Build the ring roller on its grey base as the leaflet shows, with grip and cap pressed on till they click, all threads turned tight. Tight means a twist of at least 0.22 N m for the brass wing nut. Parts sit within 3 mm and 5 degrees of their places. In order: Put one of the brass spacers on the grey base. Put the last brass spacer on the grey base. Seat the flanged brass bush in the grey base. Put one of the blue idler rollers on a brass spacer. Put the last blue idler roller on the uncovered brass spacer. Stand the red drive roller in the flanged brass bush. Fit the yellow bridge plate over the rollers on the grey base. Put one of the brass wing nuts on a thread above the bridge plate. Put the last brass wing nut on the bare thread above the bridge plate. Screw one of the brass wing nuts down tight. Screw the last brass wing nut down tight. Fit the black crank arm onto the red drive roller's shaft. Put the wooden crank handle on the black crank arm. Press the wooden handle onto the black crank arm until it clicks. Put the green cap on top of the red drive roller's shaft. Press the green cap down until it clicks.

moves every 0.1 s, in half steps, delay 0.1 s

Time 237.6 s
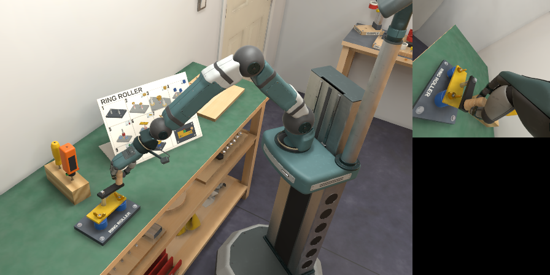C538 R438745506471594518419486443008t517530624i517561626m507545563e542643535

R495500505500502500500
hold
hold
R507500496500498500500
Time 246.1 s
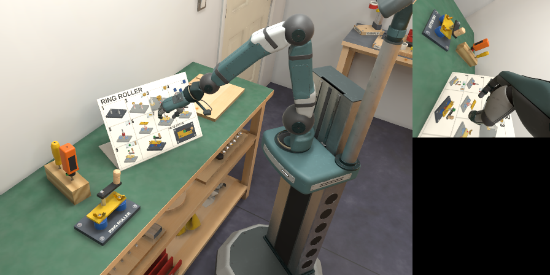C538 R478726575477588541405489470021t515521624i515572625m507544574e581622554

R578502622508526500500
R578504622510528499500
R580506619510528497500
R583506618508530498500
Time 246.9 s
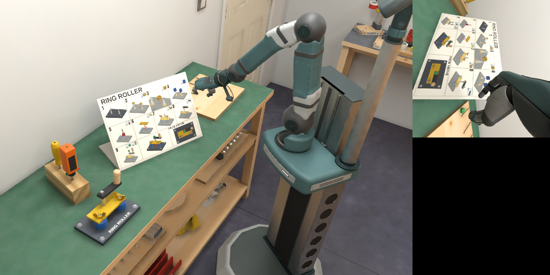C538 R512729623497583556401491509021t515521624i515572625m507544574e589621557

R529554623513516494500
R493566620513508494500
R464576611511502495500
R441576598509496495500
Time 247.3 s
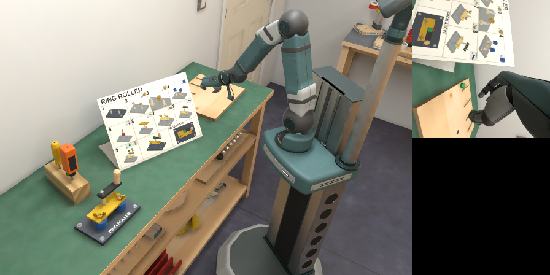C538 R518739648507578562402493520021t515521624i515572625m507544574e577626574

R420574581507492494500
R405570563505490495500
R403568547503488497500
R409564533501488498500
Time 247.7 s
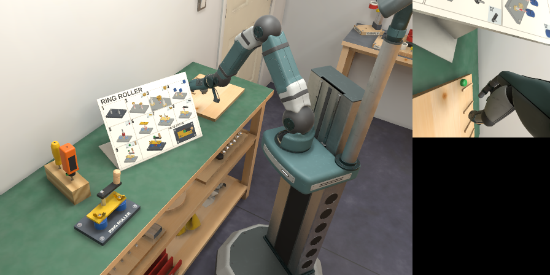C538 R503755667507575566401497515021t515521624i515572625m507544574e560641593

R431550521501492498500
R451534511501494498500
R474518503
R489506499
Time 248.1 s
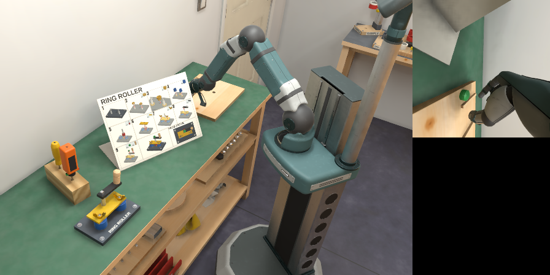C538 R488766672505574567400499509021t515521624i515572625m507544574e551653599

hold
hold
R499502498500500500500
hold
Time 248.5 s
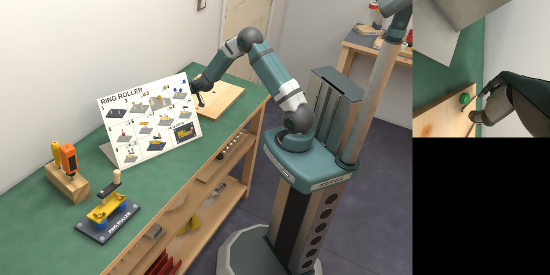C538 R487766672505574567400499508021t515521624i515572625m507544574e550654600

hold
R498502501
hold
hold
hold
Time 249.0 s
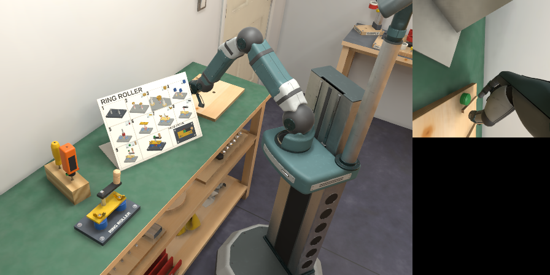C538 R486767672505574567400499508021t515521624i515572625m507544574e550655600

R500510492501500502500
R500522484
R500532485
R500532494500500500500
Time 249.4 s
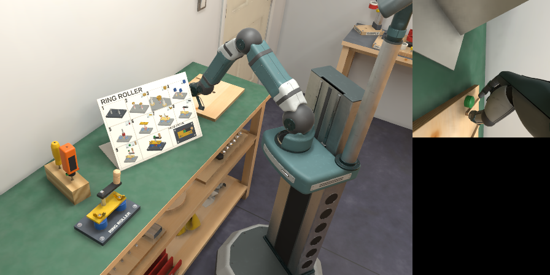C538 R486770670504574567400498508021t515521624i515572625m507544574e549656600

R499520498
hold
hold
Rt501505500i500496500
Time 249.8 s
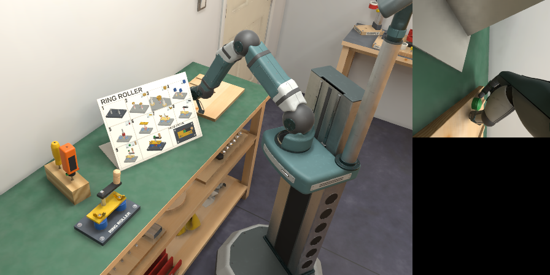C538 R486774670503574567400498508021t515522624i515572625m507544574e547658601

hold
Ri500496500
Rt500504500i500496500
Rt500504500i500496500
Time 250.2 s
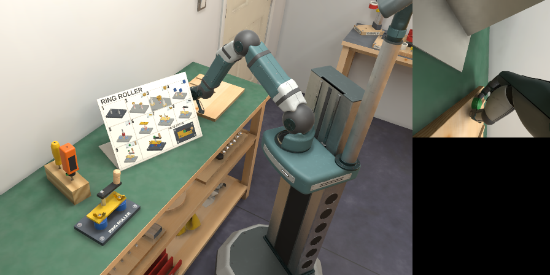C538 R486774670504574567400498508015t515525624i515568625m507544574e547658601

Rt500504500i500496500
Rt500504500i500496500
Rt501503499i500497499
Rt501507498i501494498m500500497
Rt501509497i501491497
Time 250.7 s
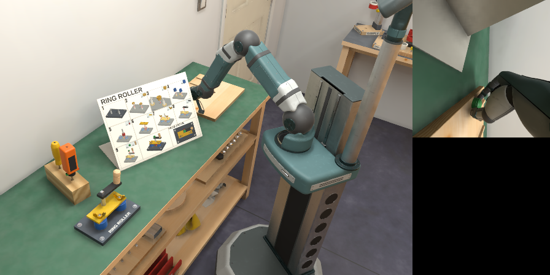C538 R486774670504574567400498508011t515528624i515565625m507544574e547658601

Ri501492498m500500497
Rt501509498i501491498m500500497
Rm500500497
Rm500500497
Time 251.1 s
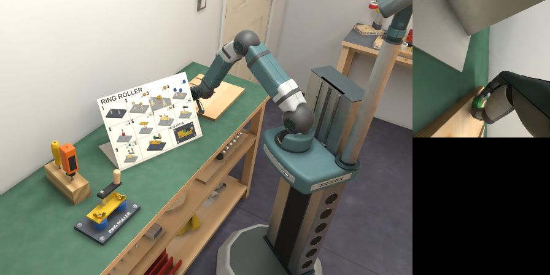C538 R486774670504574567400498508010t515529624i515564625m507544570e547659601

Rm500500497
hold
Rm500500497
hold
Rm500500497
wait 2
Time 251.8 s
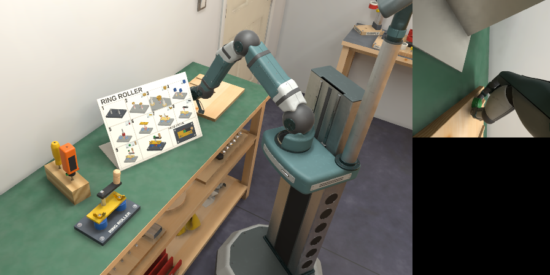C538 R486774670504574567400498508010t515529624i515564625m507544564e547659601

R498498501m500501499
hold
R500498500
Rt501505499i501495499
Rm500500501
hold
Rt500505499m499499502
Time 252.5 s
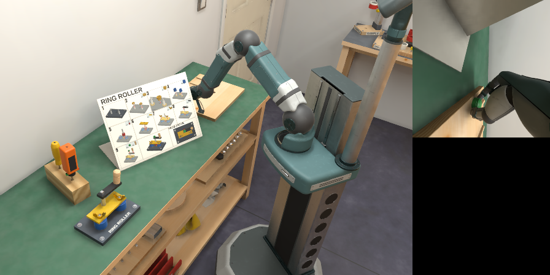C538 R486773670503574567400498508011t515529624i516565625m507545563e547658601

hold
hold
hold
hold
hold
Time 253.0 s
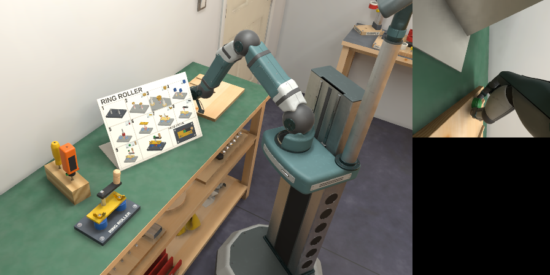C538 R486773670503574567400498508011t515528624i516565625m506544565e547658601

R505482505
R514462507500502500500
R539444500500504500500
R565432489500508500500
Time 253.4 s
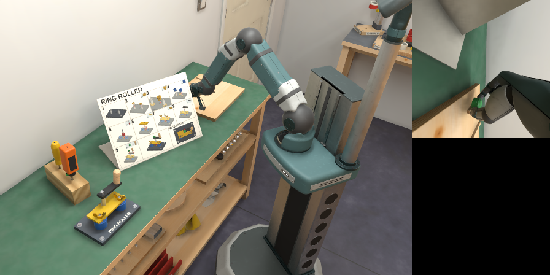C538 R489768671504574567400498509011t515528624i516565625m506544565e549655600

R588428472498510501500t501506499
R598428457498510499500t501507498i501493498m500501499
R597430443498508499500t501509498i501492498
R589430429496506499500t501510497i501490497
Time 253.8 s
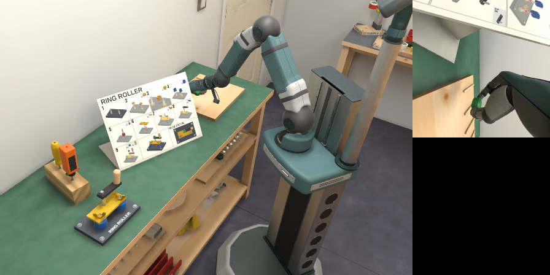C538 R507752663508575566401498515011t515529624i516564625m506545564e562640592

R570430415494504500500t501511497i501489497m500500499
R550428402492500500500t501512497i501488497
R519434393490492501500
R488442387492484500500i502488496
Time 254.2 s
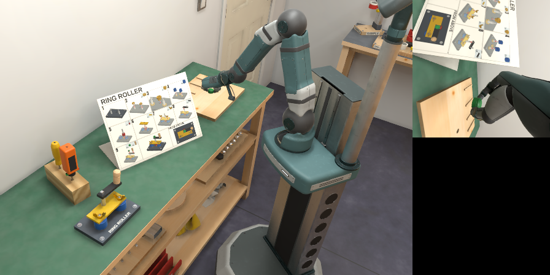C538 R520737643508578562401498515010t515529624i515564625m506545563e578626572

R457456387494476500500
R435470389496470499500
R425480390498466499500
R420486387498464501500
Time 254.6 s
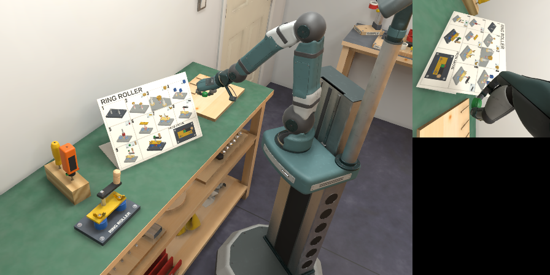C538 R510729620497580560400498497010t515529624i516564625m506545563e590621557

R421490382500464500500
R422492380500464500500
R424494378501464502500
R423496376501464502500
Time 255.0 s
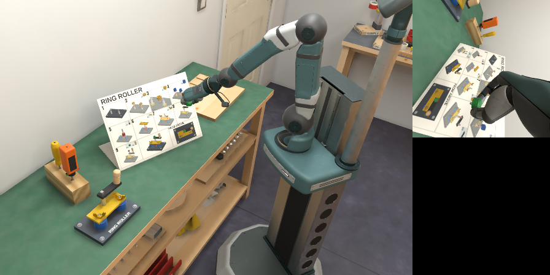C538 R494726596481579558404499471010t515529624i516564625m506545563e590621554

R425498375501464502500
R425498375501466502500
R428500377501468502500
R427502375501468502500
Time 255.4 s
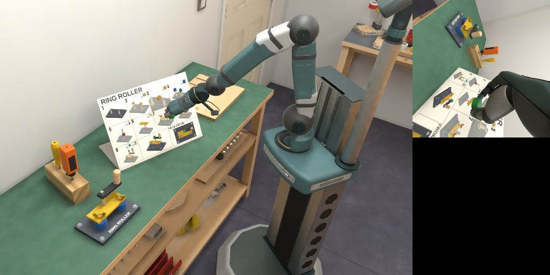C538 R478726571467578553415499448010t515529624i516564625m506545563e583622553

R427502375501470502500
R427502375501472502500
R428504377501474502500
R428506377501474502500
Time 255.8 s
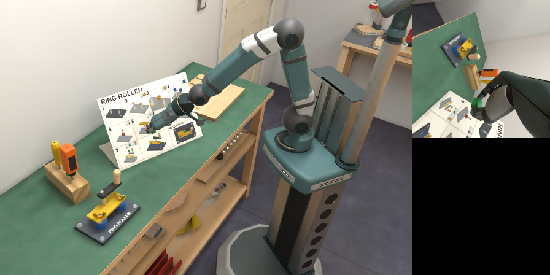C538 R462726546456577545428499431010t515529624i516564625m506545563e572624550

R431506374501476504500
R434506371501476504500
R438510370501478504500
R443512370501478502500
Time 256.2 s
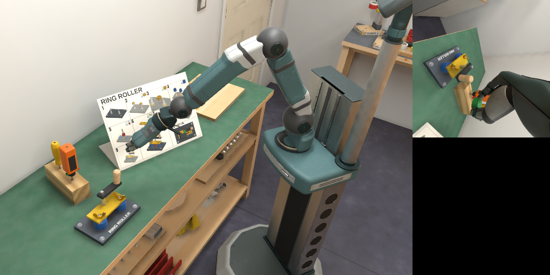C538 R447727521447576538441499420010t515529624i516564625m506545563e559630543

R441518373501480502500
R439528380499482504500
R441548404499488504500
R449566433501492504500
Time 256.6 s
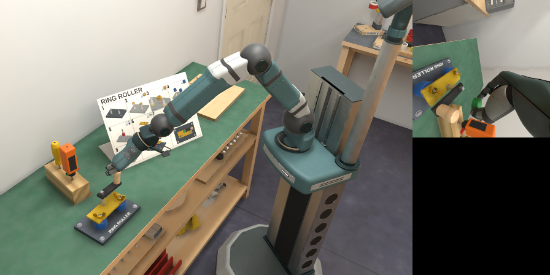C538 R434732496442575531452499412010t515529624i516564625m506545563e546640533

R469564463
R489550482
R500526492t502511497i501491498
Rt501507498i500495499
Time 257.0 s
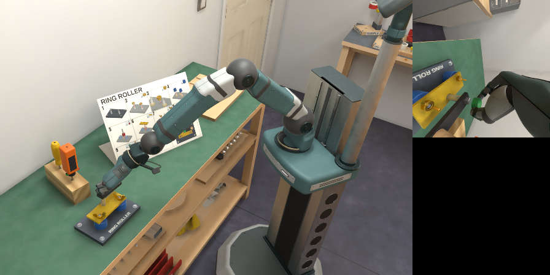C538 R428744490440574530454499411010t515529624i516564625m506545563e537650527

R501502498500500500500t501505499i500496499
R501500498m500500501
hold
R500502500m500500502
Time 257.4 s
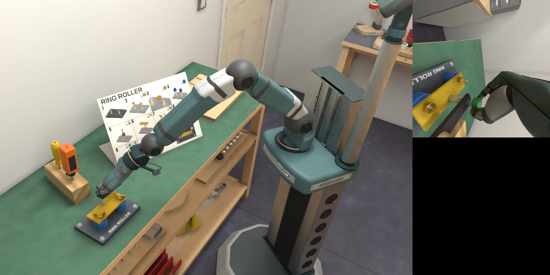C538 R428744489440574530454499411011t515528624i515565625m506545564e536651527

R500504500
R500508500
R500510500
R500510500
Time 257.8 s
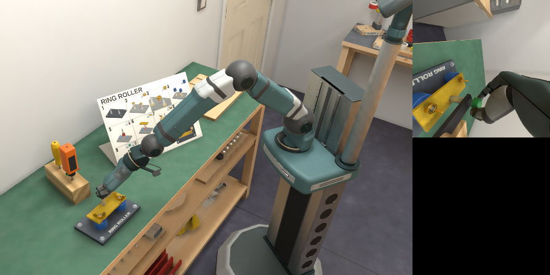C538 R428746489440574530454499411011t515529624i515565625m506545565e536651527

R500508500
R500508500
R500506500
hold
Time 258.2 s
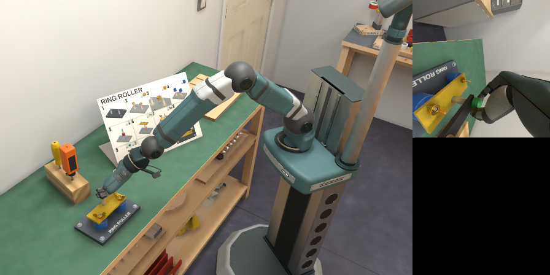C538 R428747489440574530454499411011t515529624i515565625m506545565e535652526

hold
R502500499
hold
hold
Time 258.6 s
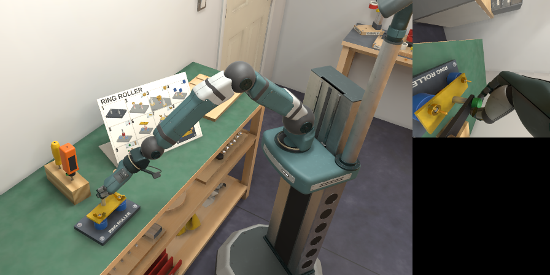C538 R428748489440574530454499411011t515528624i515565625m506545565e535652526

Rt500505499i501496499
Rt500502500i500498500
Rt500499500i500501500
Rt500497500i500503500
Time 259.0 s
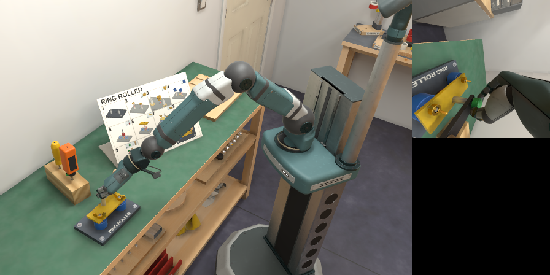C538 R428748489440574530454499411012t515528624i515565625m506545565e535652526

Rt500495500i500505500
Rt501492500i500508500m500499503
Ri500506500m500498504
Rt500496500m500500506
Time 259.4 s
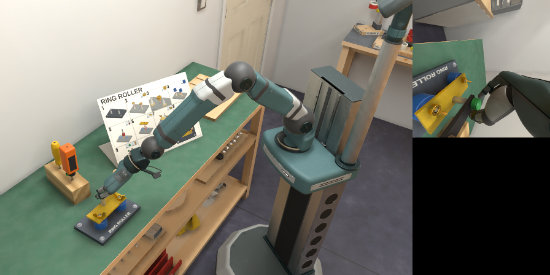C538 R428748489440574530454499411021t515522624i515572625m506544567e535652526

Rm500500506
hold
Rm500500503
hold
R500498500
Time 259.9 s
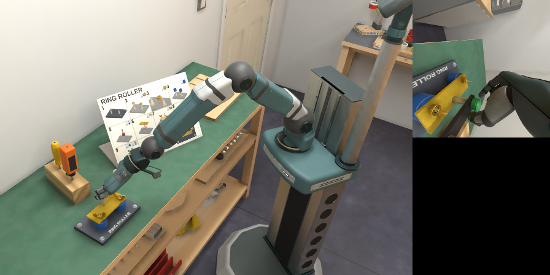C538 R428748489440574530454499411024t515519624i515574625m506543574e535652526

R498484501497504497500
R498468501493508489500
R504468507489516480500
R508476514485522473500
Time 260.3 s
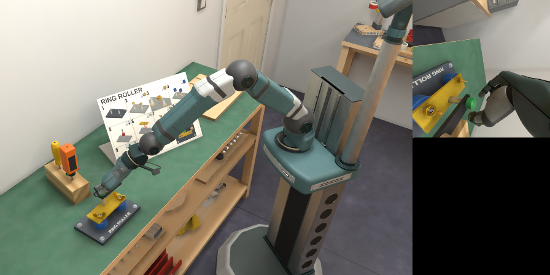C538 R428744489446579529450498413024t515519624i515574625m506544574e536651527

R511486518482528470500
R511494518480530470500
R509504516484526477500
R505512511488520485500
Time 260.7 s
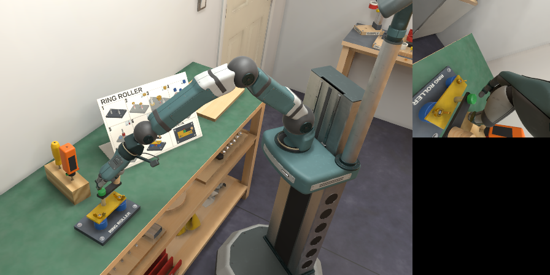C538 R432741493470591527433499426024t515519624i515574625m506544574e537649529

R503518505
R501518502498504499500
R502516501
R501522502501500498500
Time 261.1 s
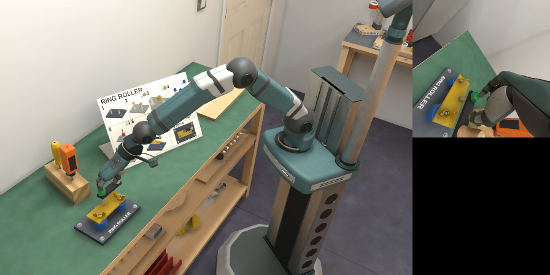C538 R433744494475594524428499431024t515519624i515574625m506544574e536650529

R501522502
hold
Ri501501501
hold
Ri502501501
R499524504i502501501
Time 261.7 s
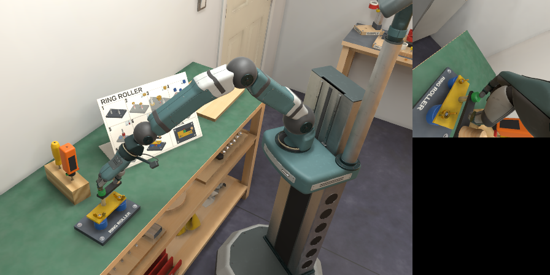C538 R433744493474594524428498431024t515519624i514574625m506544574e536650529

R499526504
R499528504
hold
Ri502501502
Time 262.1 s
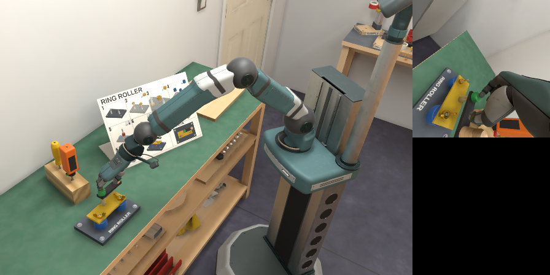C538 R433744493474594523428497431024t515519624i514574625m506544574e536651529

Ri503502502
hold
R500524508506498492500i503503501
R499518511508498490500t500499500i503504501
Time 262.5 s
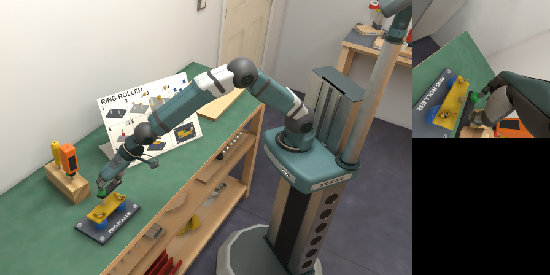C538 R433744493474594523428497431024t515519624i515573626m506544574e536651529

R499504511508498490500i502504501
R499488511i502503500
R501462529503504495500
R506438552499510496500i499500499
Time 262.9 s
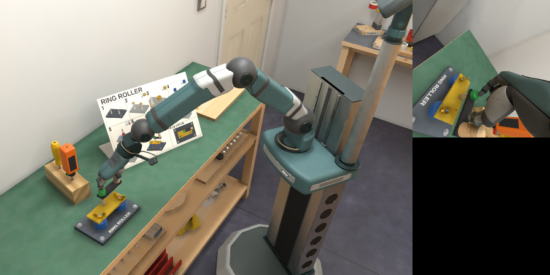C538 R433742495478594526428503430027t515519624i517577626m506544574e536650530

R514450577497516497500i498499499
R516480591497520497500i498498499
R512508569497514497500
R507526535499506498500
